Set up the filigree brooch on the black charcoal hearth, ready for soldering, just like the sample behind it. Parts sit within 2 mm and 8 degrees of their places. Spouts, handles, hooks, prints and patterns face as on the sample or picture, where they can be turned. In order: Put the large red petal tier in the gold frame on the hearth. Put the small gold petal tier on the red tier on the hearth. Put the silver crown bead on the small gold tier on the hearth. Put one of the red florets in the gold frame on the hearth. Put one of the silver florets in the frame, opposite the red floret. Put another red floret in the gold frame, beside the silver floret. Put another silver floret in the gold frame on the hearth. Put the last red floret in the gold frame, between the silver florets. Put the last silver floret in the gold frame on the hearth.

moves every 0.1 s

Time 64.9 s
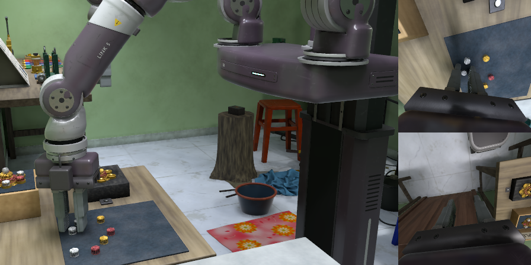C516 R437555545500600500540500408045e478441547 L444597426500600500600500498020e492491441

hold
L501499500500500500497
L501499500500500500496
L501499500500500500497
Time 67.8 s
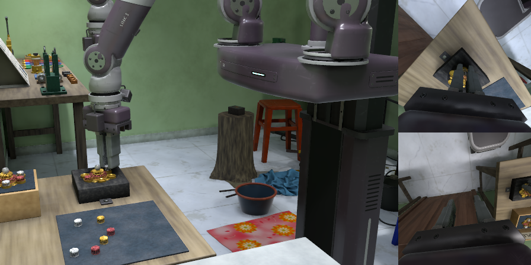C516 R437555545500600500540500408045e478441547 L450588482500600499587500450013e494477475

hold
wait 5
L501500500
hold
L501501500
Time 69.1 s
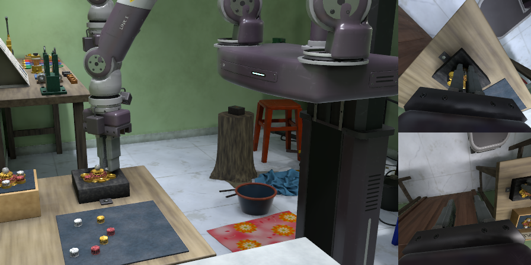C516 R437555545500600500540500408045e478441547 L450590482500600499587500450013e493479475

hold
hold
L501500500501500500508
hold
hold
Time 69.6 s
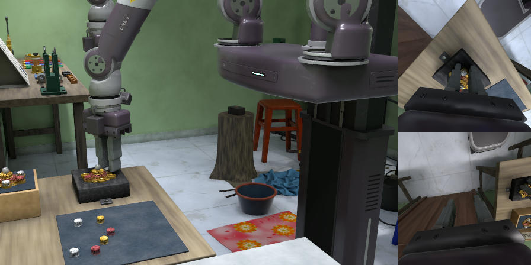C516 R437555545500600500540500408045e478441547 L450590482500600500587500450021e493479475

hold
L501495499
L502488499500502500500
L503483492500504500500
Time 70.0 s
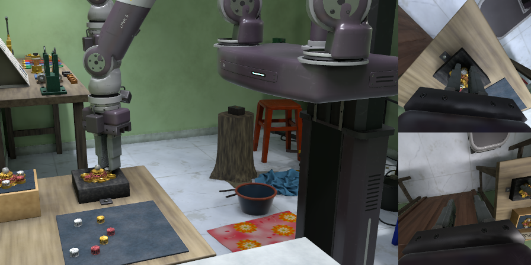C516 R437555545500600500540500408045e478441547 L449588482500600500586500449021e494477475

L505483482500506500500
L508486468500507500500
L511493455500507500500
L513500447500507500500
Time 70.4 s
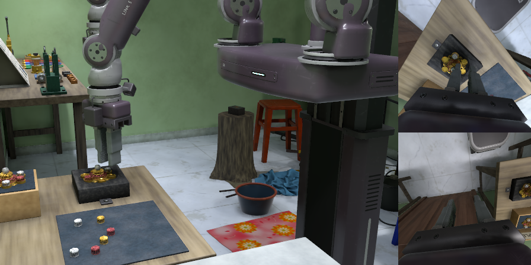C516 R437555545500600500540500408045e478441547 L452583470500600500581500441021e496471467

L514503444500507500500
L514505444500507500500
L513505444499507500500
L513506446499507500500
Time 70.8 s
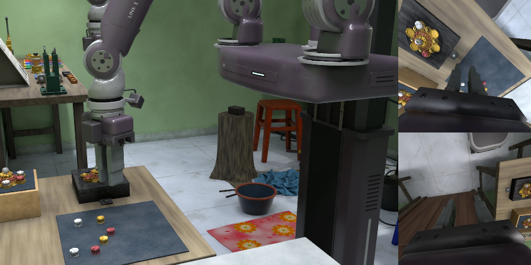C516 R437555545500600500540500408045e478441547 L457585447500600501575501433021e497471453

L513506448499507500500
L512508455499507500500
L509512464499507500500
L506514477500506500500
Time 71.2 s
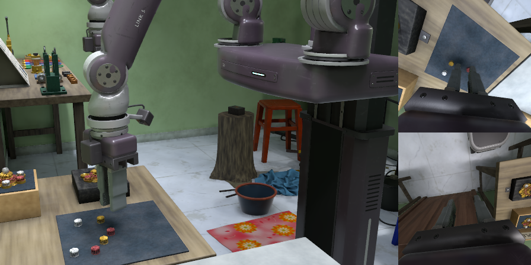C516 R437555545500600500540500408045e478441547 L462589428500600500567501426021e499474441

L503512488500505500500
L501508496499503500500
hold
hold
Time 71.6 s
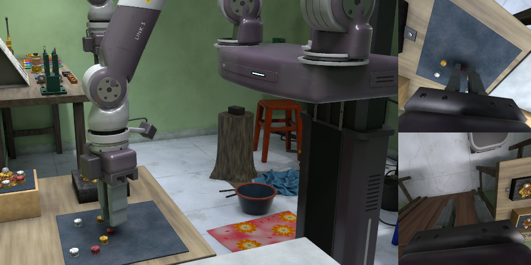C516 R437555545500600500540500408045e478441547 L462593425500600500564500423021e499477438

hold
hold
hold
L501505500
L501510500
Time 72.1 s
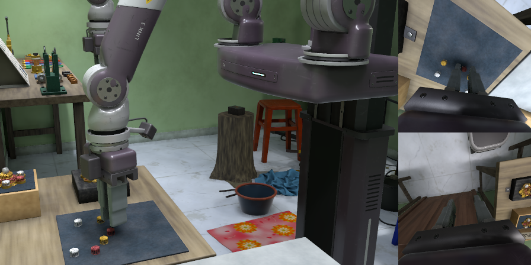C516 R437555545500600500540500408045e478441547 L462593425500600500564500423021e498478438

L501510500
L501507500
L501504500
hold
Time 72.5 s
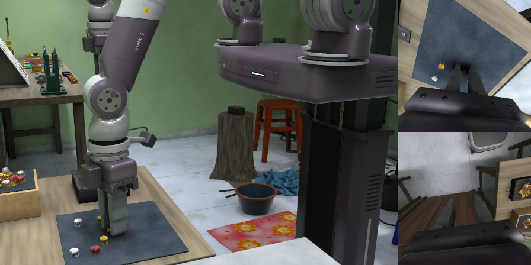C516 R437555545500600500540500408045e478441547 L462597425500600500564500423021e498481438

hold
L501499500500501500497
L501499500500501500496
hold
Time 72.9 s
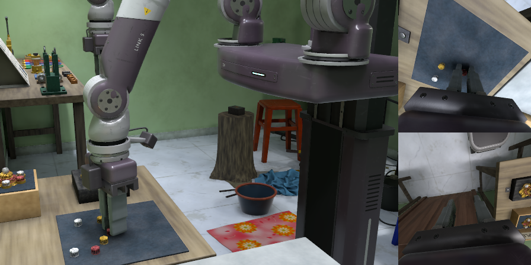C516 R437555545500600500540500408045e478441547 L462597425500600500563500423017e497481438

L501499500500500500497
hold
L501499500500500501497
hold
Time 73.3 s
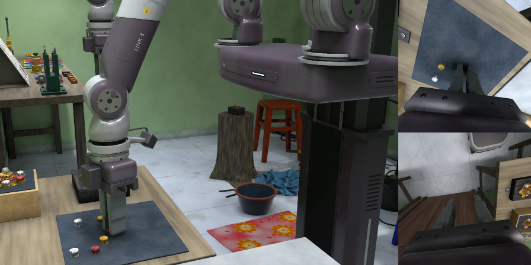C516 R437555545500600500540500408045e478441547 L462597425500600500563500423013e498481438

hold
hold
hold
L501493500500503500500
L501485501500508500500
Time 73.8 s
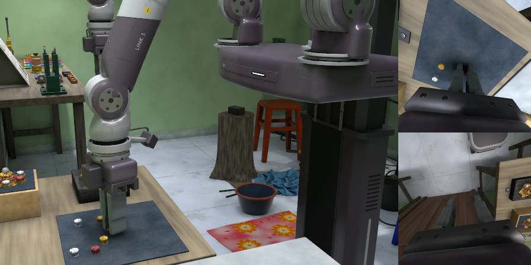C516 R437555545500600500540500408045e478441547 L462596425499600500562500422012e498480438

L500476507500512500500
L498472516500515500500
L496476530500516500500
L494483543500516499500
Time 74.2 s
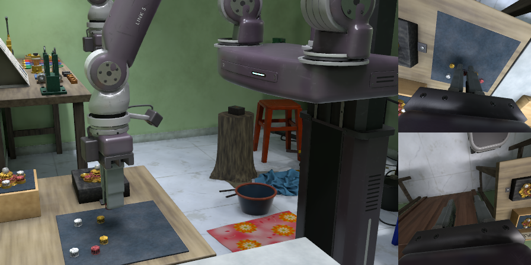C516 R437555545500600500540500408045e478441547 L461586432499600500545500411012e500471443

L492489550500516499500
L491491552501516500500
L492493553501516500500
L492494553501516500500
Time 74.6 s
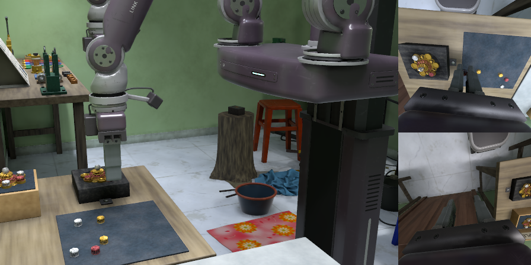C516 R437555545500600500540500408045e478441547 L457582453500600500523500403012e498468457

L493497549501516500500
L493501544501515500500
L495509533501513500500
L497516521501510500500
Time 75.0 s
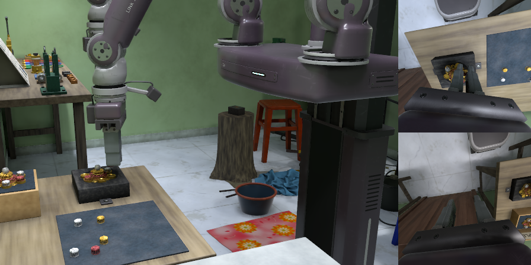C516 R437555545500600500540500408045e478441547 L454583471500600500502500400012e496470468

L499515510501506501500
L500511504
hold
R502499500 L501501500
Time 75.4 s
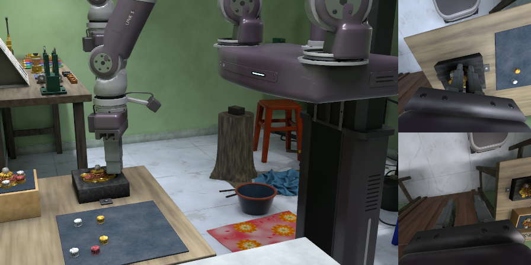C516 R437555545500600500540500408045e478441547 L454588474500600500497500400012e495475470

L501499499500500500500
hold
hold
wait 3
L501500500
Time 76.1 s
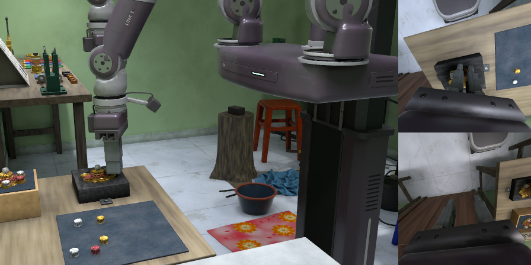C516 R437555545500600500540500408045e478441547 L454588474500600500497500400012e495475470

L501501500
L501502500
L501502500
L501502499
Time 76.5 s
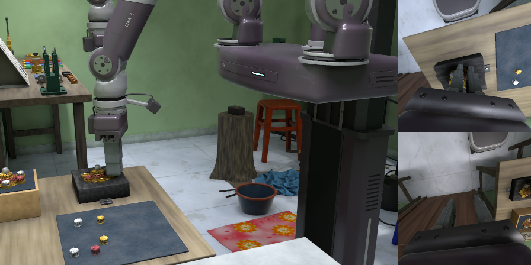C516 R437555545500600500540500408045e478441547 L454589474500600500497500400012e495475470

L501502499
hold
L501500500
hold
hold
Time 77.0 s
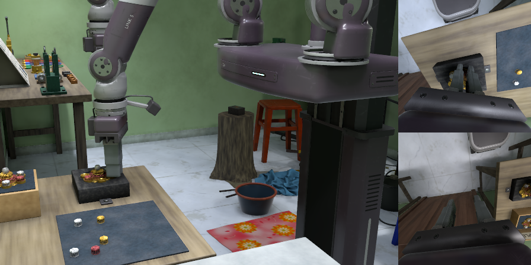C516 R437555545500600500540500408045e478441547 L454590474500600500497500400012e494476470

L502500500500500500508
hold
hold
hold
L501495499
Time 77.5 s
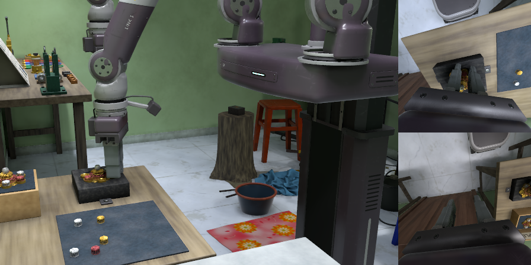C516 R437555545500600500540500408045e478441547 L454590474500600500497500400020e494476470

L501489499
L500484493
L499482483500501500500
L498485470500502500500
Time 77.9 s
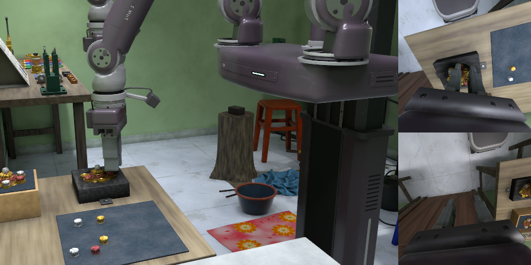C516 R437555545500600500540500408045e478441547 L453585471500600500496500400020e496472468

L497493456
L497499448500501500500
L496502445500501500500
L496503445
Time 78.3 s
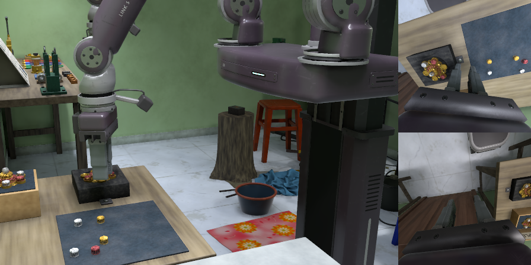C516 R437555545500600500540500408045e478441547 L452583451500600501494501400020e496472455

L496504445500501500500
L496504445
L496504445499502501500
L497505447
